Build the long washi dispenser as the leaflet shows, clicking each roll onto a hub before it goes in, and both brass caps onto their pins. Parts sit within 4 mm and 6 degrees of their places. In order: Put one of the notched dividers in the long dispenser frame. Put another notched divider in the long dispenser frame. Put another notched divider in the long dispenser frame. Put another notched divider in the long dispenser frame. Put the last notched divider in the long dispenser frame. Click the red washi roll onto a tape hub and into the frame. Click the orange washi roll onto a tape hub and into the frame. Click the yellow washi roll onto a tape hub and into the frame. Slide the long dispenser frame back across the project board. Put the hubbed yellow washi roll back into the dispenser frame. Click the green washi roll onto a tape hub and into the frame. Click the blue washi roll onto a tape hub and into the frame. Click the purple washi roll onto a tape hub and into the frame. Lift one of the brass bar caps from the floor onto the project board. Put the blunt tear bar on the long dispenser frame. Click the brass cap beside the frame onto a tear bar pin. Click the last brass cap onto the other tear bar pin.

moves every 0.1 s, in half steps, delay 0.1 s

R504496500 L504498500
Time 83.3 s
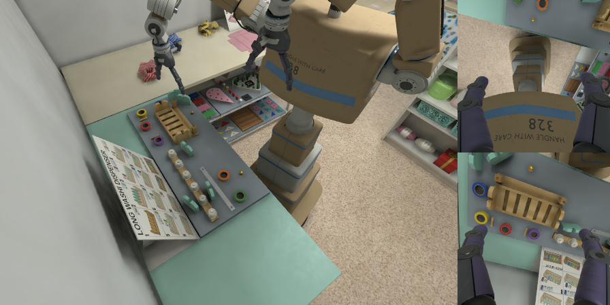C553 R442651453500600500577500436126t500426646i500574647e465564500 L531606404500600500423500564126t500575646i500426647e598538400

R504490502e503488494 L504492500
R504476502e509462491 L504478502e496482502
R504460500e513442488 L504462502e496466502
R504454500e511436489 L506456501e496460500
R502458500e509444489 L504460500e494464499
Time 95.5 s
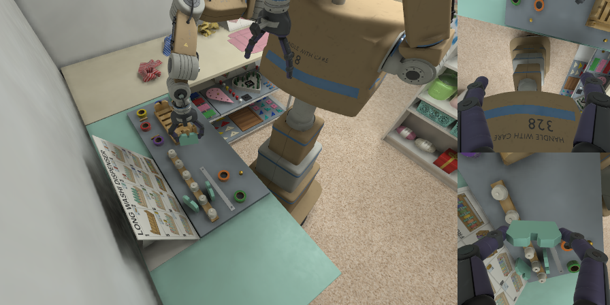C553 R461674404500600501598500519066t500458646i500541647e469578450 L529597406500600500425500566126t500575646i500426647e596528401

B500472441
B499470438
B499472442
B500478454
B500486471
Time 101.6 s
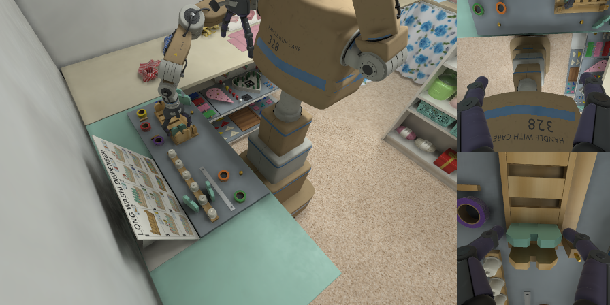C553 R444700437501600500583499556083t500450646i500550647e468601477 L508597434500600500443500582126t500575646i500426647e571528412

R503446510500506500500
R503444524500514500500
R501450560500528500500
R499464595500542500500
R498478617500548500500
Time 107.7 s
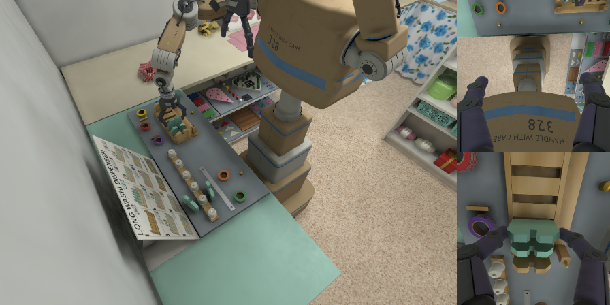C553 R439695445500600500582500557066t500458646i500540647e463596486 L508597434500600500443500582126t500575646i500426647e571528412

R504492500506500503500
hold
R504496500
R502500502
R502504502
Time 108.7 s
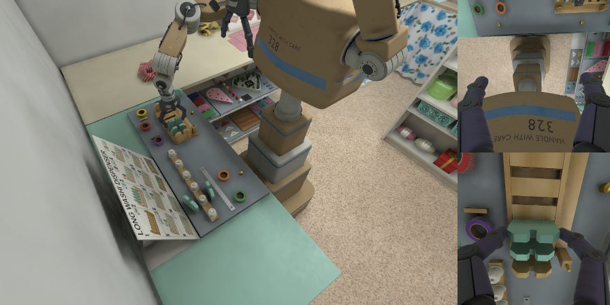C553 R439697445499600504582499557066t500458646i500540647e464598482 L508597434500600500443500582126t500575646i500426647e571528412

hold
R504502502
R504506502
R504508500
R504506500
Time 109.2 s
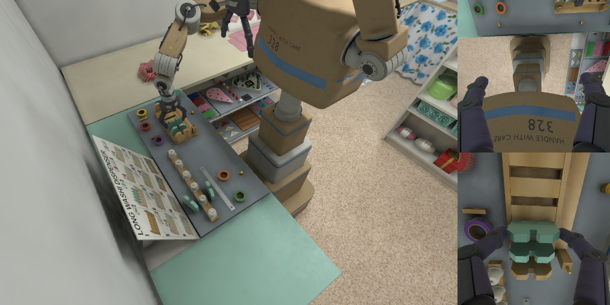C553 R439698445499600504582499557066t500458646i500540647e465599482 L508597434500600500443500582126t500575646i500426647e571528412

R504502502
Rt500513498i500481497
Rt500504500i500493500
Rt500499500i500501500
Rt500497500i500503500
Rt500495500i500505500
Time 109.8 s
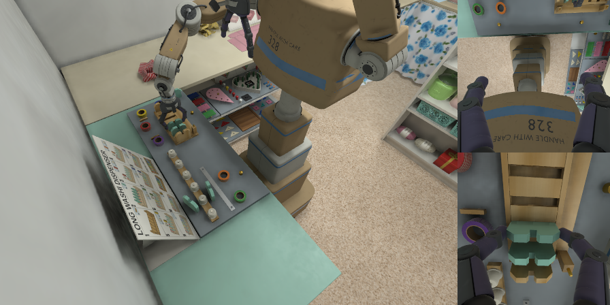C553 R439699445499600504582499557070t500456646i500542647e465599482 L508597434500600500443500582126t500575646i500426647e571528412

Rt500492500i500508500
Rt500495500
Rt500498500i500504500
Ri500501500
Rt500501500
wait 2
R502480502
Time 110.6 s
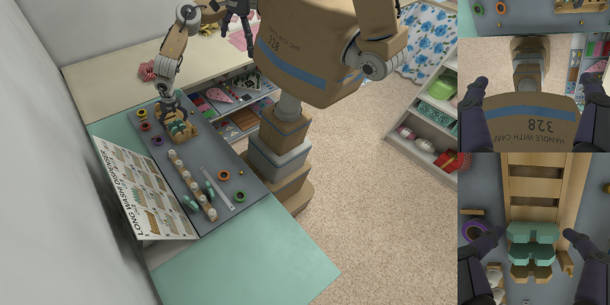C553 R439699445499600504582499557083t500450646i500550647e465600482 L508597434500600500443500582126t500575646i500426647e571528412

R502460504t500498500i500501500
R501446512
R499446526
R492454563498500500500i500501500e466454569
R486470598498498498500e463462597
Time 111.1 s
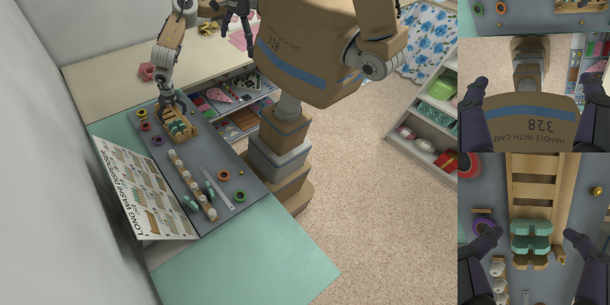C553 R439690447498600504582499557085t500448646i500550647e462592487 L508597434500600500443500582126t500575646i500426647e571528412

R482480621
R481486625498498498500
R483494627
R483498625500498498500e499506611
R482502617500498498500e508512596
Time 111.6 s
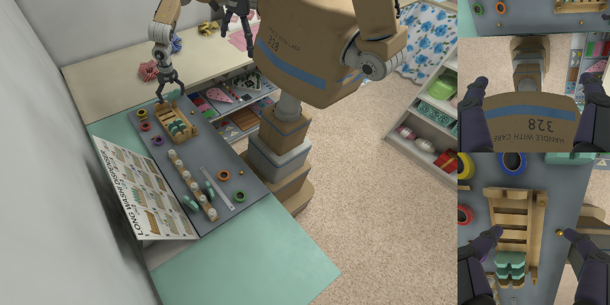C553 R434685478499600501581501558086t500448646i500551647e455585518 L508597434500600500443500582126t500575646i500426647e571528412

R485504607e512516585
R490510580500500500500e511520561
R493514555500500500500
R497508525
hold
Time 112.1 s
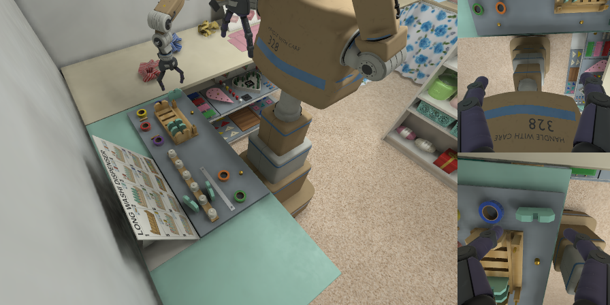C553 R430688502500600500581500559086t500448646i500551647e458589538 L508597434500600500443500582126t500575646i500426647e571528412

hold
hold
R504506500
R504518500
R502530500
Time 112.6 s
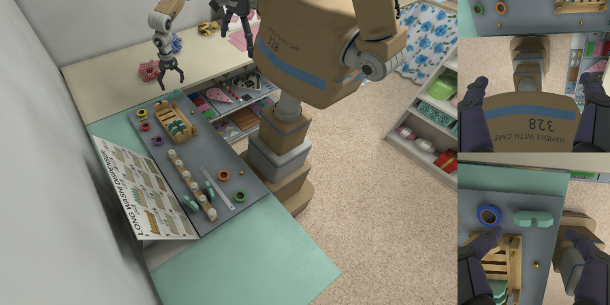C553 R430689503500600500581500559086t500448646i500551647e459590539 L508597434500600500443500582126t500575646i500426647e571528412

R502538498
R504538498
R504536500t500506500i500496500
R504528500
R504516500i500496500
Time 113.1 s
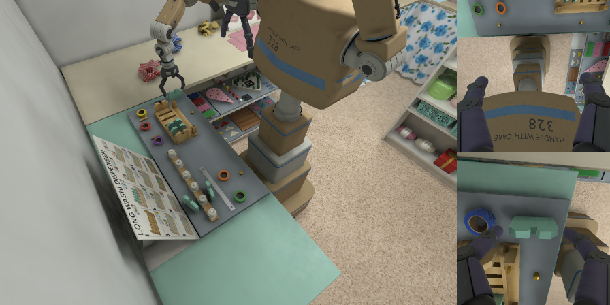C553 R430699503500600500581500559084t500449646i500550647e458595536 L508597434500600500443500582126t500575646i500426647e571528412

R504506500i500496500
hold
Rt500501500
Rt500499500i500497500
Rt500505500i500489499
R502496500t500504500i500495500
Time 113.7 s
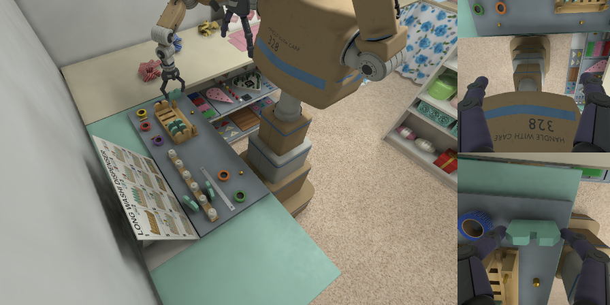C553 R430702503500600500581500559074t500454646i500544647e458597535 L508597434500600500443500582126t500575646i500426647e571528412

Rt500499500i500499500
Rt500506499i500492499
Rt500512499i500482497
Rt500517498i500475495
hold
Rt500518497i500475495
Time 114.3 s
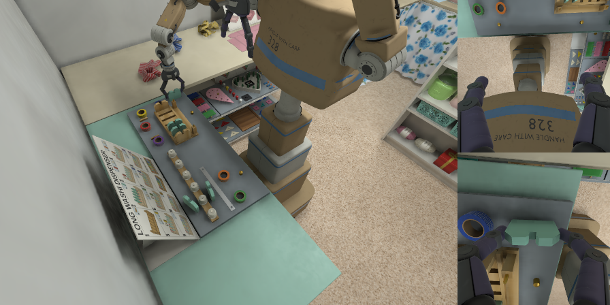C553 R430702503500600500581500559066t500457646i500539646e458597535 L508597434500600500443500582126t500575646i500426647e571528412

hold
Rt500518498
R504492500
R504480500
R502464500
R502452500
R504444498
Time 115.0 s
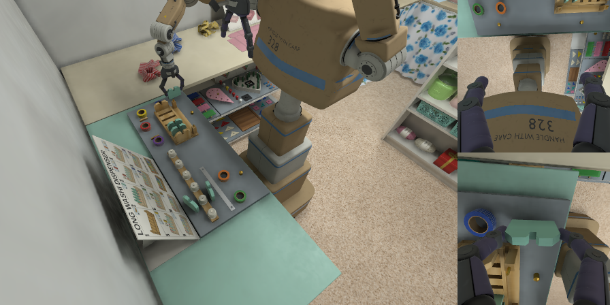C553 R430698503499600500581501559066t500457646i500539646e458595536 L508597434500600500443500582126t500575646i500426647e571528412

R505430487
R506420469
R510434432
R514460402500502500500
R514482383e486490399
